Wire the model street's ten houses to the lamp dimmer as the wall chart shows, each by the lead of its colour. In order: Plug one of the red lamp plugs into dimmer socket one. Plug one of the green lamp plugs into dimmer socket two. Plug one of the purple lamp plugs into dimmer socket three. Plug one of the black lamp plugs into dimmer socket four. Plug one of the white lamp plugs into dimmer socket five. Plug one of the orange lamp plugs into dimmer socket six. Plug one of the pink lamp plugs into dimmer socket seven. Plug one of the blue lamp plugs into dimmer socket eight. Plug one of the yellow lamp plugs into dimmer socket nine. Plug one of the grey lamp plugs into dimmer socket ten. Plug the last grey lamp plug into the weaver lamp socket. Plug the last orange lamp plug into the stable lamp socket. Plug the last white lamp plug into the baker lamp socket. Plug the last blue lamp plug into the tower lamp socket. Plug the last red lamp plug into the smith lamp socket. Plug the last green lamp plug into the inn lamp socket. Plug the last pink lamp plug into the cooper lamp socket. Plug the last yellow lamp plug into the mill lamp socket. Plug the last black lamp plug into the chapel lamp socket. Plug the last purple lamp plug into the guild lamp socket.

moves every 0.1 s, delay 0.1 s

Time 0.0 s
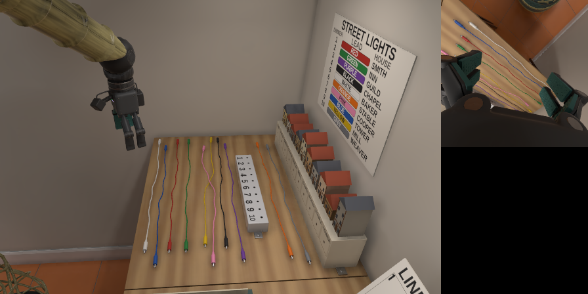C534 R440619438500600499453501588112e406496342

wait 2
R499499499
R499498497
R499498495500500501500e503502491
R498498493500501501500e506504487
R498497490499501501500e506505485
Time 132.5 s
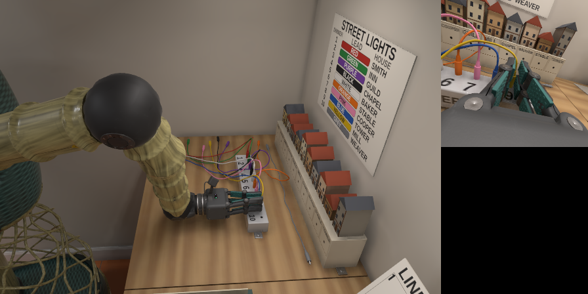C534 R529662421600498508508500400010e465557360

hold
R500504500
R500502500500500502510
R500501500
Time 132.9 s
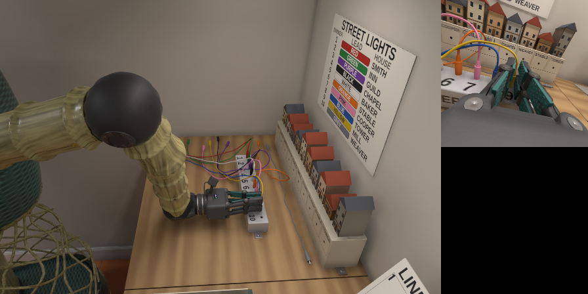C534 R529662421600498508508500400011e465557360

hold
R499498501
R498499501
R495499500
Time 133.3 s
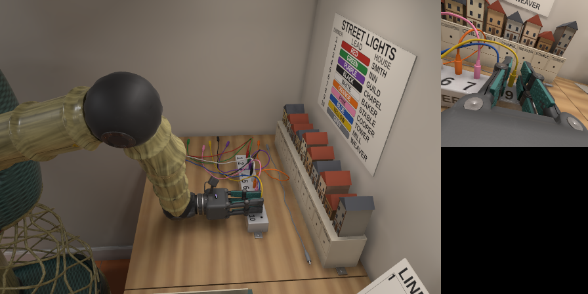C534 R529662421600499508508500400020e465556360

R490496499
R483485498499500501500
R480475497497499503500
R489469493491497507500e475464471
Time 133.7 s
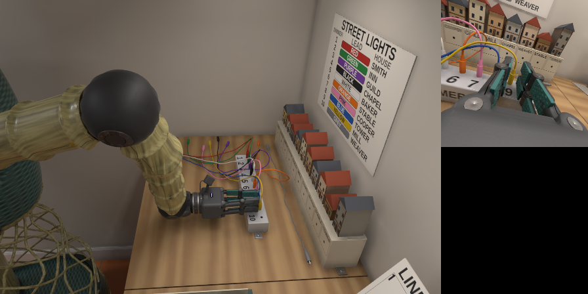C534 R524658420600501508508499400020e462550356

R502470489484495512525e466461458
R514480486479491517500e461453469
R521491484476489520500e462446494
R523496484474487521500e464445514
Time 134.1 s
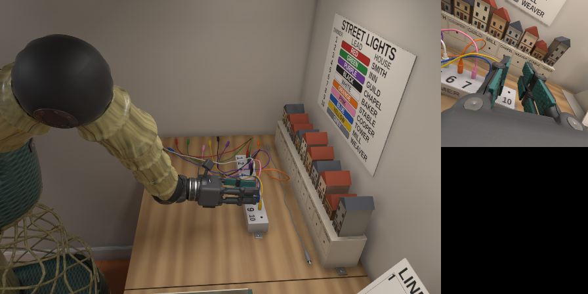C534 R526648415596523514520476405045e447531346

R522497484475485522500e467448528
R521497482476484522500
R521497483477484521500
R520498485478483521500
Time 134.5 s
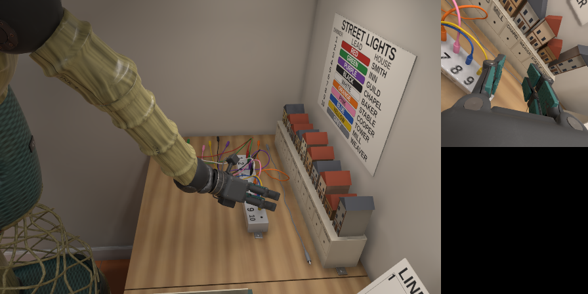C534 R536647407580557519550455426045e435513359

R520498485479482522500
R520498483479481522500
R521498482480479522500
R522498481481478522500e519516514
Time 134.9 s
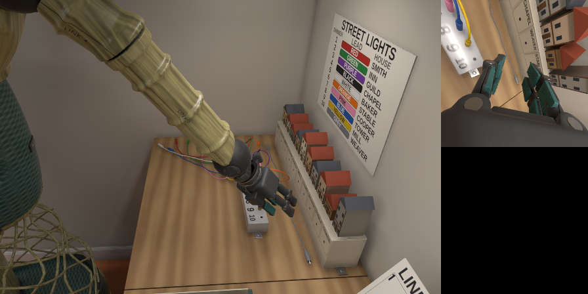C534 R545646399552584515581458459045e436510374

R522499480483478521500e524524506
R522502480486479520500
R521507483488481518500
R516518488492486513500
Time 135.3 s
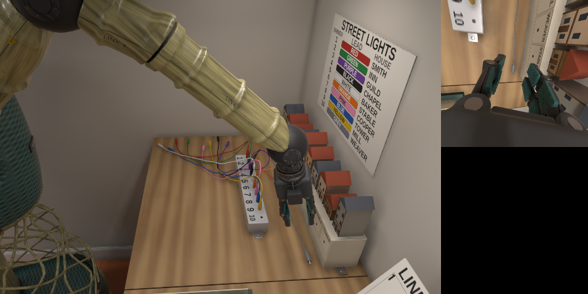C534 R555646391519598505598481496045e448522376

R510528494496493507500
R504527497498497502500
R501518500
R500508501
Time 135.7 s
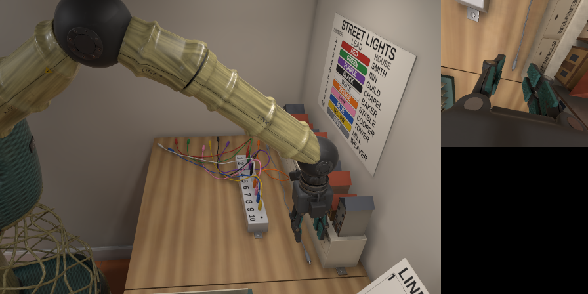C534 R559657388509600501599491508045e455532377

hold
hold
R500507502500500499472
R501515503500499498500
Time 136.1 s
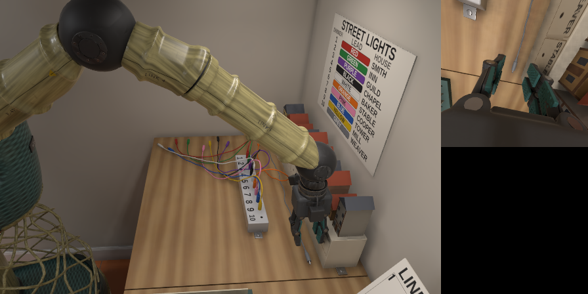C534 R559658388510600501599490508045e455532377

R503524503500498498500
R503527503500498497500
R503523502e507512497
R501514502e506509496
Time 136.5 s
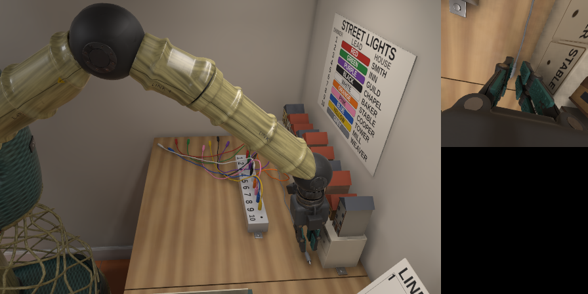C534 R561669389513599501599487510017e459538377

R500506501e503504498
Re501501500
hold
R500499500
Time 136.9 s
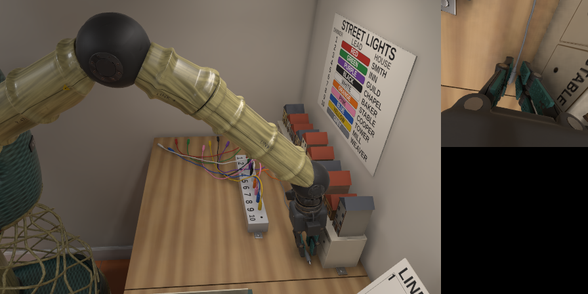C534 R561671389513599501599487510017e459539377

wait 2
R500500500
R500501500501500499500
R500503500
R500504500
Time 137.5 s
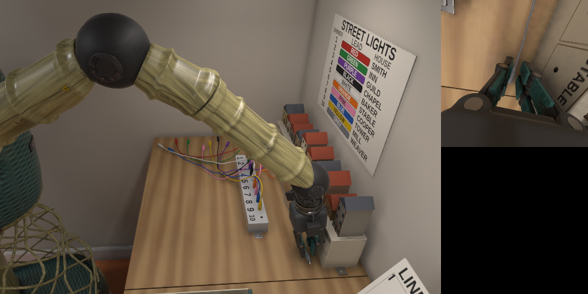C534 R561672389514599502598486510017e460539376

R500505500
R501505500
R501505500
R500505501
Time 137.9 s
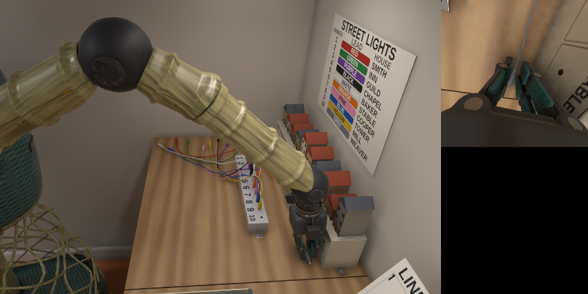C534 R562674389514599502598486510017e461541376

R500504501
R500499500
hold
hold
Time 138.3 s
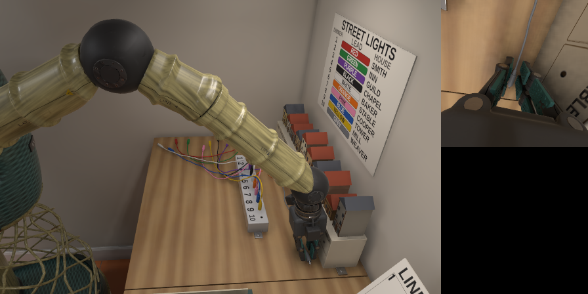C534 R562675389514599502598486510017e461541377

hold
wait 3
R499499501500500500483
hold
hold
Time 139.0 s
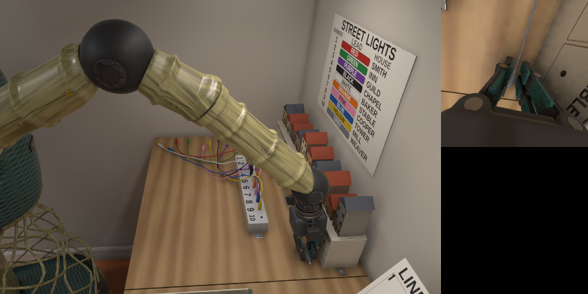C534 R561675389514599502598486510012e461541377

hold
hold
hold
R499493500
R498485500
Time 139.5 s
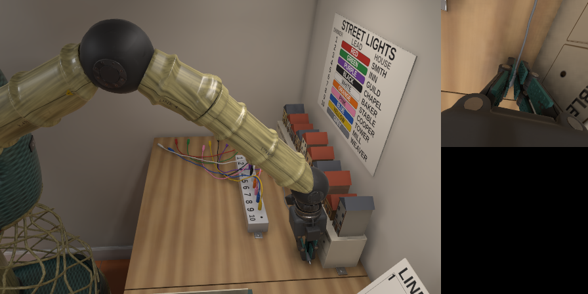C534 R561675389514599502598486510010e460541376

R495472502500503497500
R492463504501507494500
R489454508504514489500
R487454511507519484500
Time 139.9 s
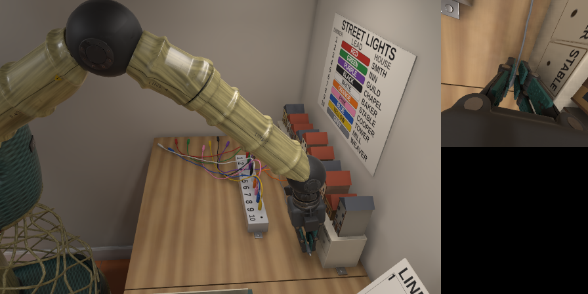C534 R559662390521598502598479502010e452527379

R486465512509522481500
R485479513511522480500
R485491513514521480500
R484496513516520480500
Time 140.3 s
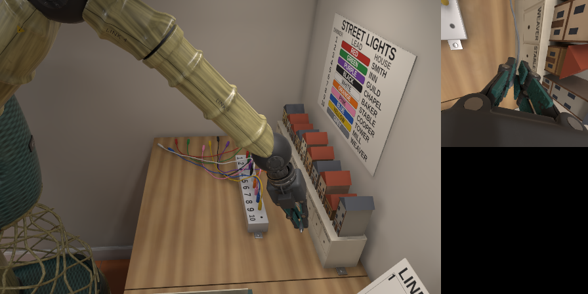C534 R553649396550587505583454467010e439512385

R484498513518519480500
R484499514519518480500e498499480
R484499513520517480500e504506471
R484499514521515479500e510514462
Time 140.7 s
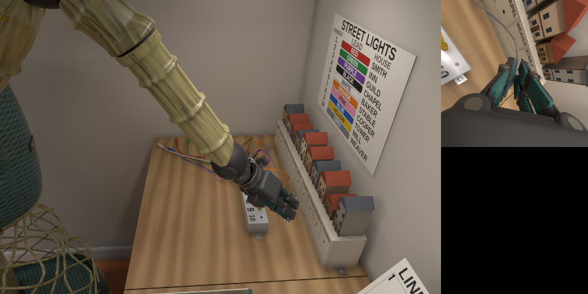C534 R546648401575566508553447434010e437511378

R484499513522513480500e515522456
R485499513523512480500e519530455
R485498514524510480500e523537457
R483498514524508480500e525543463
